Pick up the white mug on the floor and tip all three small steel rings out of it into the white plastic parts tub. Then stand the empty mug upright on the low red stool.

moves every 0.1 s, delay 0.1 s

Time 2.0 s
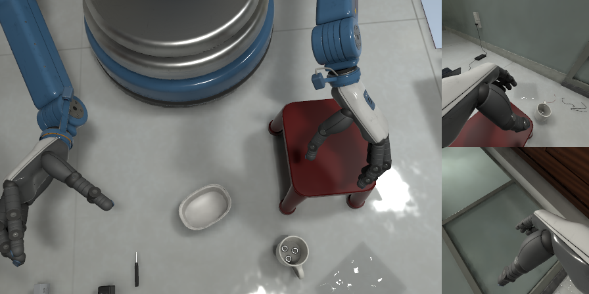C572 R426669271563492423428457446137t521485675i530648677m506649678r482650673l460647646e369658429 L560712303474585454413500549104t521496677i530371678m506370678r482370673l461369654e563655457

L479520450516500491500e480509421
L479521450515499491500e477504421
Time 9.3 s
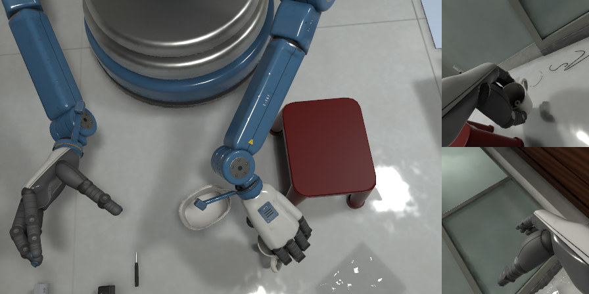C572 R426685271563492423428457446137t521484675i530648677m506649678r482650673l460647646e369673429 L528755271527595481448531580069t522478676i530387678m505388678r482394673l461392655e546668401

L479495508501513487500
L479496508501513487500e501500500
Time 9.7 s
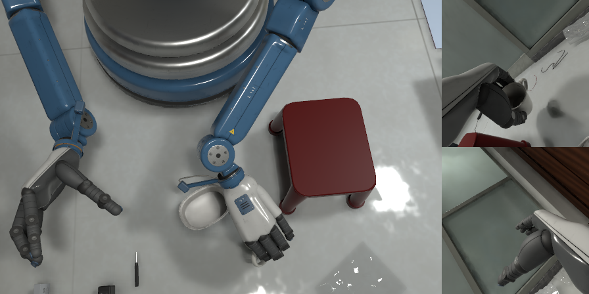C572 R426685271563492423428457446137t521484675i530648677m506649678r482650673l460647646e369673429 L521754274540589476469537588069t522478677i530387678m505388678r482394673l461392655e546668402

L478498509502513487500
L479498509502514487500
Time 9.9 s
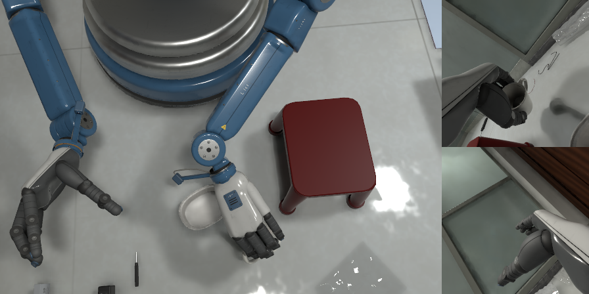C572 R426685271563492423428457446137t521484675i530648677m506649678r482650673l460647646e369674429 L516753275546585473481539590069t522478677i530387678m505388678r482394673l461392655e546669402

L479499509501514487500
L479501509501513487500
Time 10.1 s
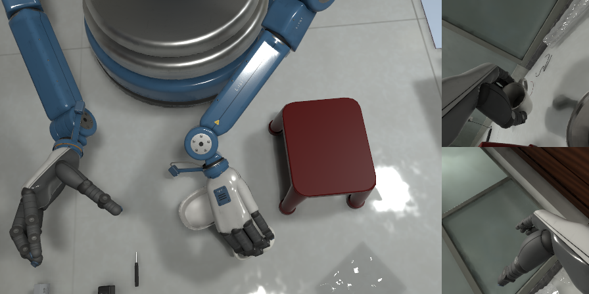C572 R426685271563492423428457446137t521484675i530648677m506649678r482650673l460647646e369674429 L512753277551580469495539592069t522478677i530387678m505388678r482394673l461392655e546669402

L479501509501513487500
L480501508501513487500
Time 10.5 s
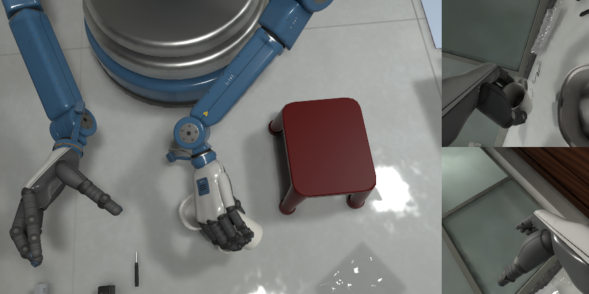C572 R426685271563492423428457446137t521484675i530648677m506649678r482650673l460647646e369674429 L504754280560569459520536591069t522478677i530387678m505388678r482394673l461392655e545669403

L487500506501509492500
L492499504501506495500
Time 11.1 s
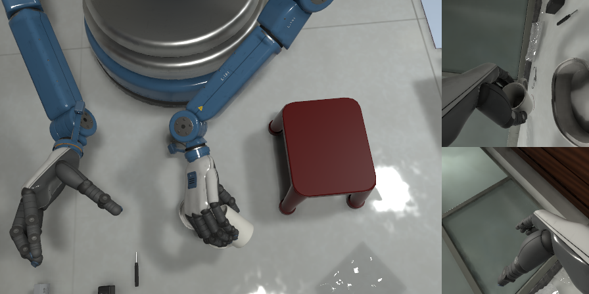C572 R426685271563492423428457446137t521484675i530648677m506649678r482650673l460647646e369674429 L499754282562562453535532588069t522478677i530387678m505388678r482394673l461392655e545669403

L499498500500502499500
L498499500500504496500
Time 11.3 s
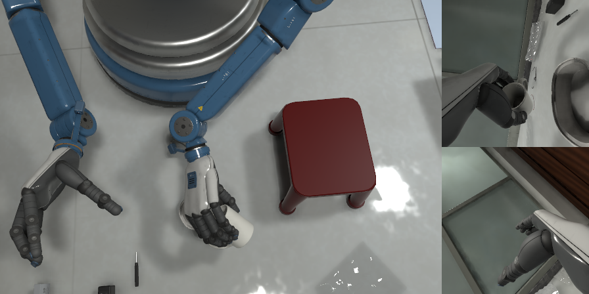C572 R426685271563492423428457446137t521484675i530648677m506649678r482650673l460647646e369674429 L499754282562562452536531588069t522478677i530387678m505388678r482394673l461392655e546669403

L496499501500508493500e505497494
L494499501500511490500
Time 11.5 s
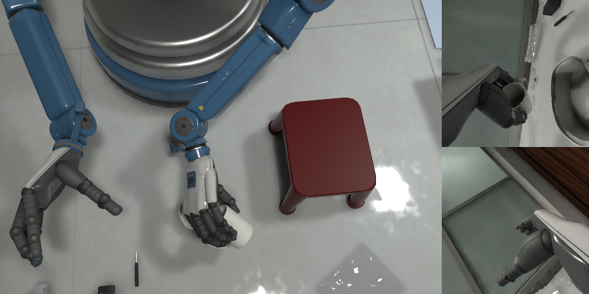C572 R426685271563492423428457446137t521484675i530648677m506649678r482650673l460647646e369674429 L499754282563560450540530587069t522478677i530387678m505388678r482394673l461392655e546669403

L494499501501512488500
L493500501501513487500
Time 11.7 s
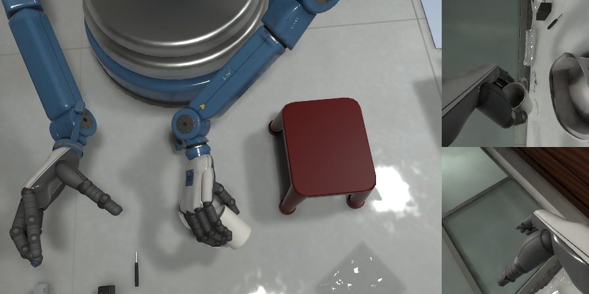C572 R426685271563492423428457446137t521484675i530648677m506649678r482650673l460647646e369673429 L497754282563555445550526583069t522478677i530387678m505388678r482394673l461392655e548668401

L492500501501514487500
L493500501501514487500
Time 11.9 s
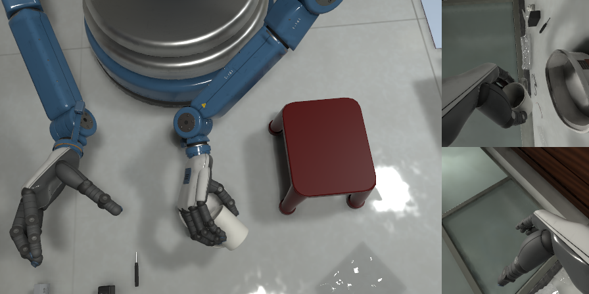C572 R426685271563492423428457446137t521484675i530648677m506649678r482650673l460647646e369673429 L495754282562547437563518576069t522478677i530387678m505388678r482394673l461392655e550667400

L494500502501513487500t500472495m501509498
L494499502501513487500
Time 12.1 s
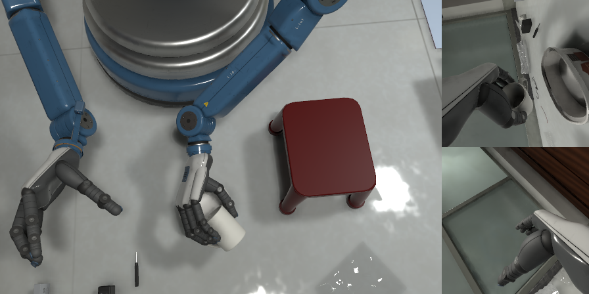C572 R426685271563492423428457446137t521484675i530648677m506649678r482650673l460647646e369673429 L494754282560543433569513571069t522478677i530387678m505388678r482394673l461392655e551666399

L493499502501514488500
L494499501501514488500
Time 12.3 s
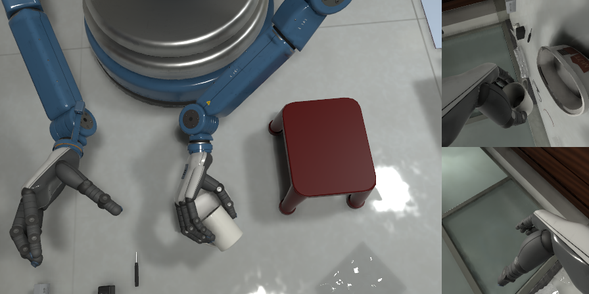C572 R426685271563492423428457446137t521484675i530648677m506649678r482650673l460647646e369673429 L492754282556536426579503562069t522478677i530387678m506388678r482394673l461392655e554665398

L495500502501513487500
L494499502501513487500e511492490
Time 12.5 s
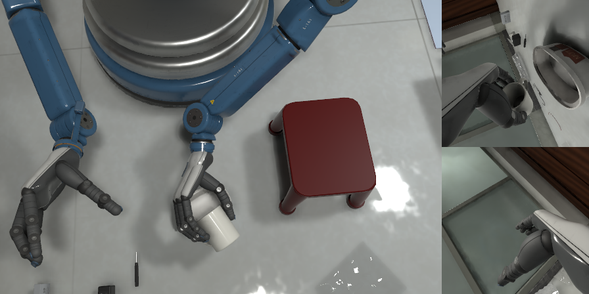C572 R426685271563492423428457446137t521484675i530648677m506649678r482650673l460647646e369673429 L491754282553533422583497555069t522478677i530387678m506388678r482394673l461392655e555664397

L494499502501514487500
L495499501501514487500
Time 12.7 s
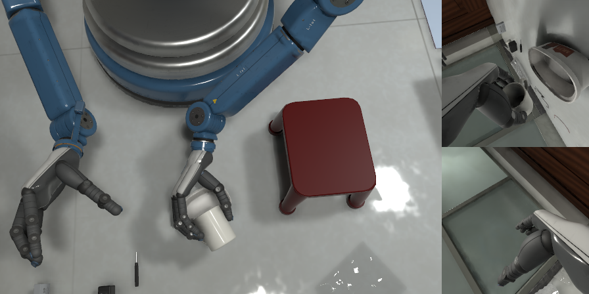C572 R426685271563492423428457446137t521484675i530648677m506649678r482650673l460647646e369673429 L489754282548528417588488547069t522478677i530387678m506388678r482394673l461392655e557663396

L495499502502513487500
L495498501501513488500
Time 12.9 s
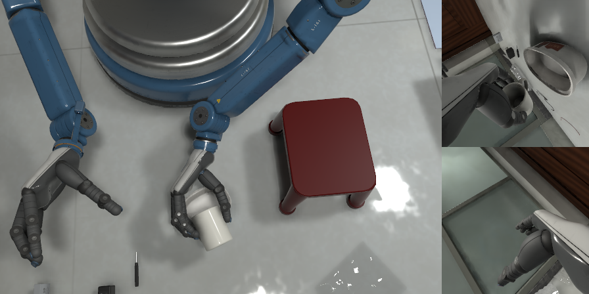C572 R426686271563492423428457446137t521484675i530648677m506649678r482650673l460647646e369673429 L487754282541523412591477535069t522478677i530387678m506388678r482394673l461392655e561660393

L496499502500513488500
L495500503499514489500
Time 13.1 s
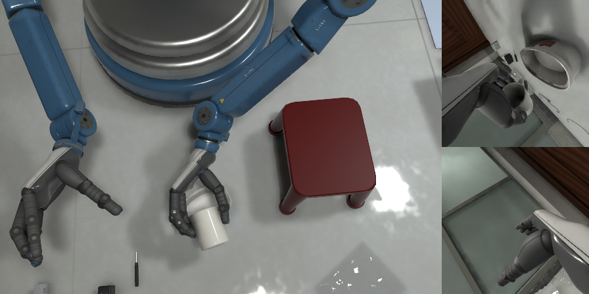C572 R426685271563492423428457446137t521484675i530648677m506649678r482650673l460647646e369673429 L486754282535521409591470529069t522478677i530387678m506388678r482394673l461392655e562660392

L496500503496514490500
L497501503493514492500
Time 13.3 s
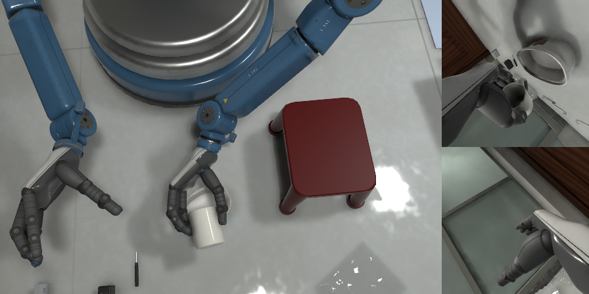C572 R426685271563492423428457446137t521484675i530648677m506649678r482650673l460647646e369673429 L484754283525515404591462518069t522478677i530387678m506388678r482394673l461392655e565657390

L498501504491514494500
L499501504490514495500
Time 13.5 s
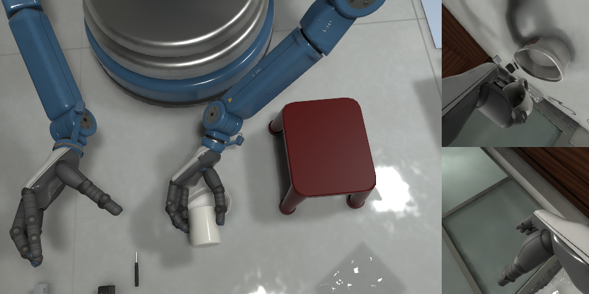C572 R426685271563492423428457446137t521484675i530648677m506649678r482650673l460647646e369673429 L483754283518510402590459512069t522478677i530387678m506388678r482394673l461392655e566657390

L500501505489514495500
L500500504489513495500
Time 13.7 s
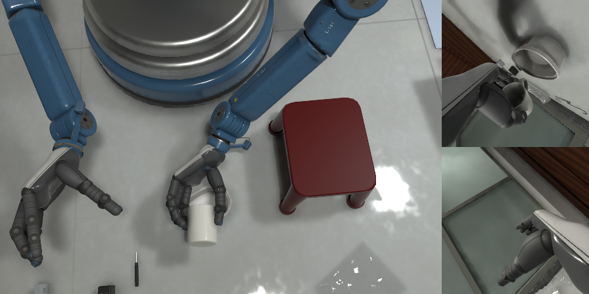C572 R426685271563492423428457446137t521484675i530648677m506649678r482650673l460647646e369673429 L483754284508502400590456506069t522478677i530387678m506388678r482394673l461392655e566656389

L500501503489510497500
L500501503489508498500
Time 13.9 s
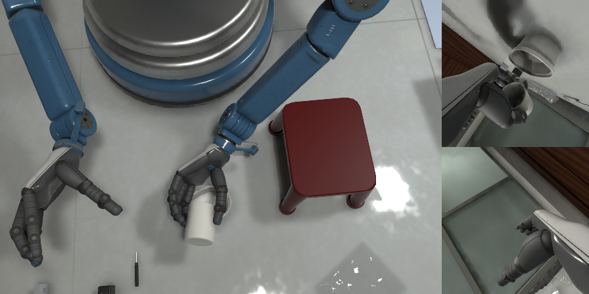C572 R426685271563492423428457446137t521484675i530648677m506649678r482650673l460647646e369673429 L482754285498494400589454501069t522478677i530387678m506388678r482394673l461392655e566655387

L500501504489506499500
L501500504489504500500
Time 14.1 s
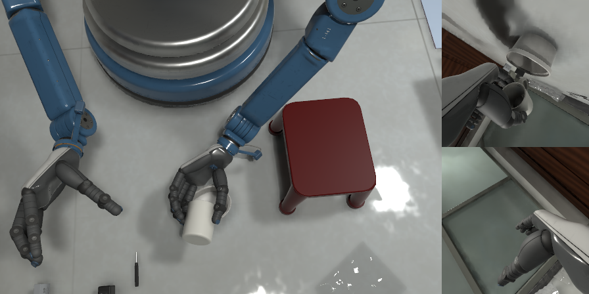C572 R426685271563492423428457446137t521484675i530648677m506649678r482650673l460647646e369673429 L482754286492486401588453500069t522478677i530387678m506388678r482394673l461392655e563655385

L500501504489503501500
L501500504490502501500
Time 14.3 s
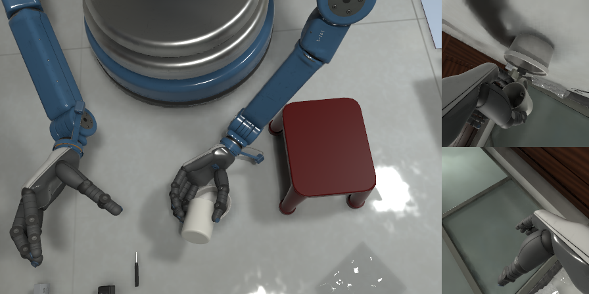C572 R426685271563492423428457446137t521484675i530648677m506649678r482650673l460647646e369673429 L482754287489478403589454501069t522478677i530387678m506388678r482394673l461392655e560657385

L501499503492501501500
L500499502495501500500
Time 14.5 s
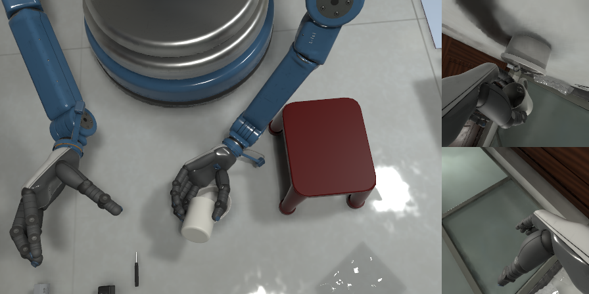C572 R426685271563492423428457446137t521484675i530648677m506649678r482650673l460647646e369673429 L482754288488471405589455502069t522478677i530387678m506388678r482394673l461392655e555658386

hold
L500498500
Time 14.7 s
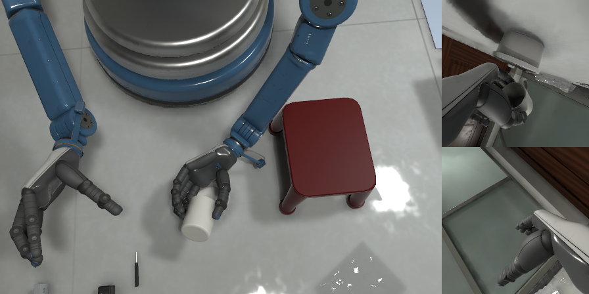C572 R426685271563492423428457446137t521484675i530648677m506649678r482650673l460647646e369673429 L482754288487469406589455502069t522478677i530387678m506388678r482394673l461392655e552659386

hold
hold
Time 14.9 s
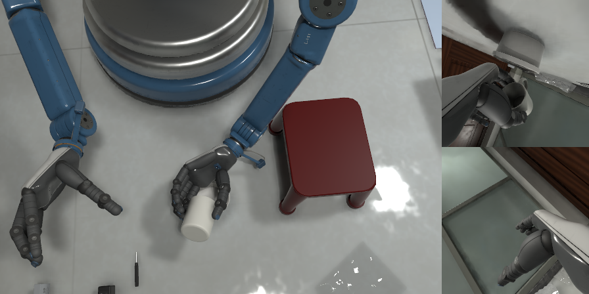C572 R426685271563492423428457446137t521484675i530648677m506649678r482650673l460647646e369673429 L482754288487469406589455503069t522478677i530387678m506388678r482394673l461392655e552659386

hold
hold
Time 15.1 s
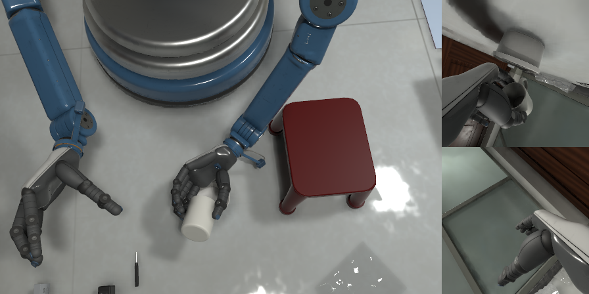C572 R426685271563492423428457446137t521484675i530648677m506649678r482650673l460647646e369673429 L482754288487469406589455503069t522478677i530387678m506388678r482394673l461392655e552659386

L500494500501499502500
L501489501502498504500
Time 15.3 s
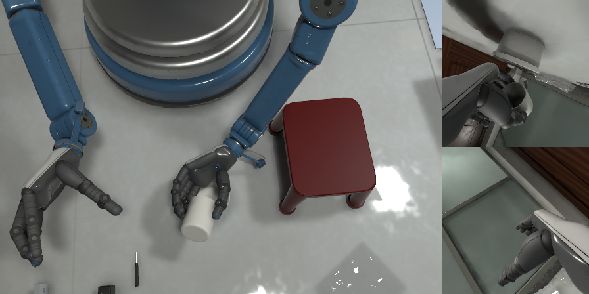C572 R426685271563492423428457446137t521484675i530648677m506649678r482650673l460647646e369673429 L482754288487469406589455503069t522478677i530387678m506388678r482394673l461392655e552659386

L502482502505496506500
L504477503508494508500
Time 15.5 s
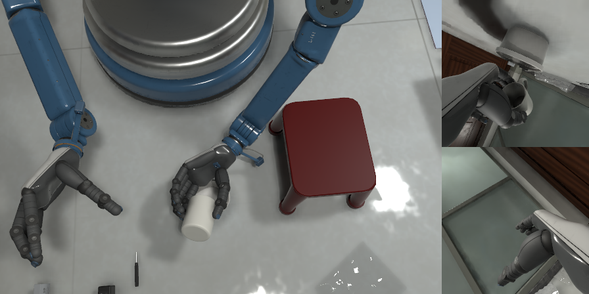C572 R426685271563492423428457446137t521484675i530648677m506649678r482650673l460647646e369673429 L482751288491471405591458504069t522478677i530387678m506388678r482394673l461392655e555659386

L505472505510493511500e537488504
L507470507511493513500
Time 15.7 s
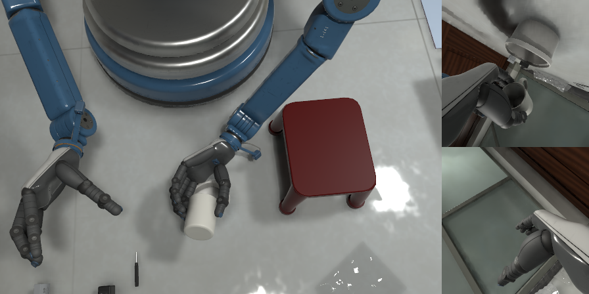C572 R426685271563492423428457446137t521484675i530648677m506649678r482650673l460647646e369673429 L483747289498478403593463506069t522478677i530387678m506388678r482394673l461392655e563657387

L510471508511492513500
L513472508510492513500
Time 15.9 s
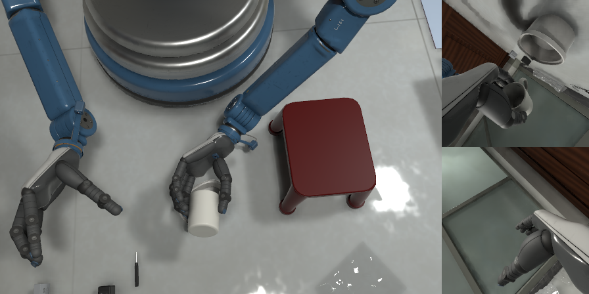C572 R426685271563492423428457446137t521484675i530648677m506649678r482650673l460647646e369673429 L486740291507490401596474510069t522478677i530387678m506388678r482394673l461392655e575653390

L515474509510492513500
L516475509510492513500
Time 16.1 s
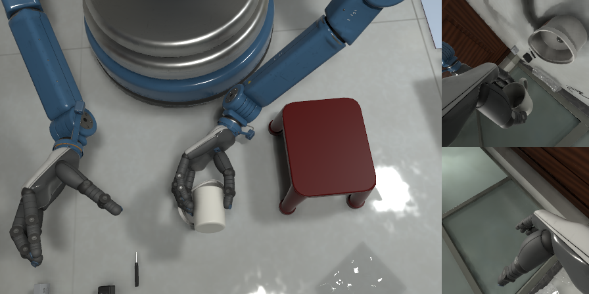C572 R426685271563492423428456446137t521484675i530648677m506649678r482650673l460647646e369673429 L490735292514500401597482514069t522478677i530387678m506388678r482394673l461392655e582651394

L517477510510492513500
L519479511510492513500e525488511
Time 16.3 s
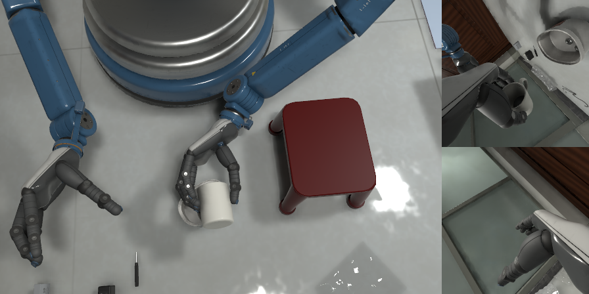C572 R426685271563492423428456446137t521484675i530648677m506649678r482650673l460647646e369673429 L493732294519508402598488518069t522478677i530387678m506388678r482394673l461392655e585650395

L520480511510492513500
L520480510510492513500
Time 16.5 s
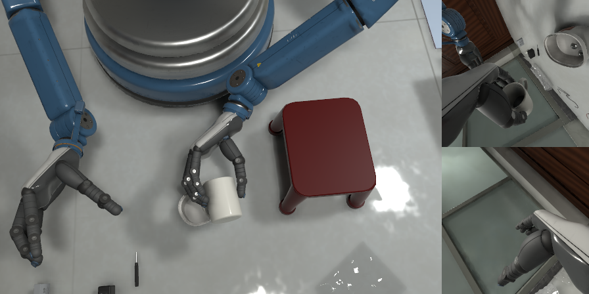C572 R426685271563492423428456446137t521484675i530648677m506649678r482650673l460647646e369673429 L497729297523518404597495523069t522478677i530387678m506388678r482394673l461392655e591647398

L521482510511491513500
L522483510511491513500
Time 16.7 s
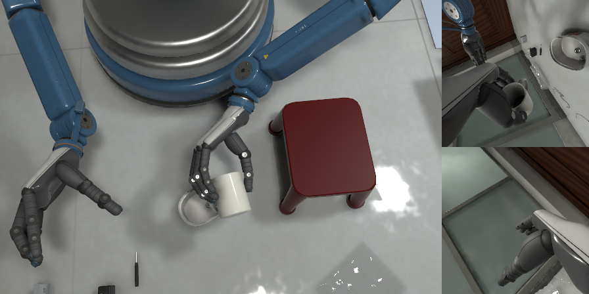C572 R426685271563492423428456446137t521484675i530648677m506649678r482650673l460647646e369673429 L503725300528532409595504531069t522478677i530387678m506388678r482394673l461392655e599643402

L523484511511491513500
L523486511511491513500e522484510
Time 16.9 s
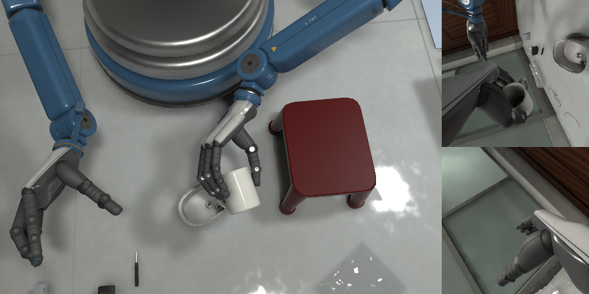C572 R426685271563492423428456446137t521484675i530648677m506649678r482650673l460647646e369673429 L507723301529540413593508536069t522478677i530387678m506388678r482394673l461392655e601641403

L523487511511491513500e521482509
L524487510511491512500e521481510
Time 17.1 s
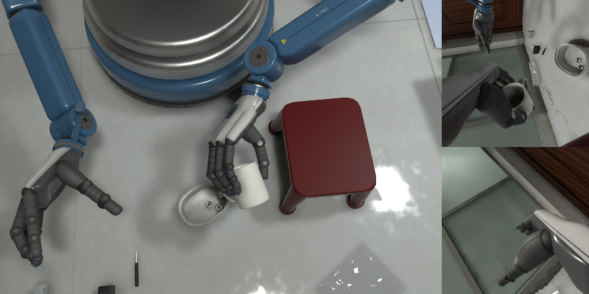C572 R426685271563492423428456446137t521484675i530648677m506649678r482650673l460647646e369673429 L512721304531551420589514543069t522478677i530387678m506388678r482394673l461392655e607638406

L525487511511492512500e521480511
L525489511511492513500e521480510
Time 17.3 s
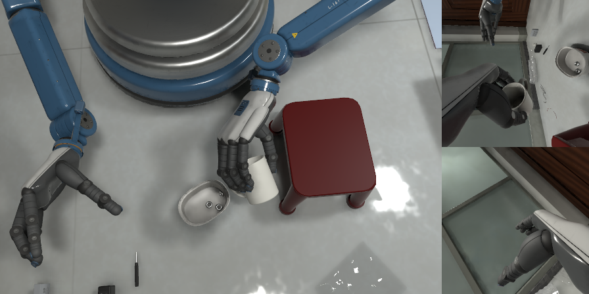C572 R426685271563492423428456446137t521484675i530648677m506649678r482650673l460647646e369673429 L517719307530561427585518550069t522478677i530387678m506388678r482394673l461392655e611633408

L525490511511491513500
L526490510511491512500
